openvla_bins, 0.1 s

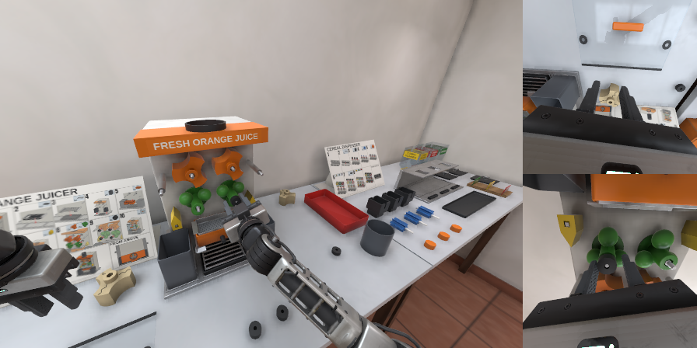R -82 84 532, -43 -39 81, -87 42 -26, 42. L -368 237 317, -2 83 55, -97 12 -21, 36. Base. Camera 542, 0 -91 -42

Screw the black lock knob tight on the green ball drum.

128 128 128 145 144 95 97 128 128 128 128 128 128 83 128 128 128
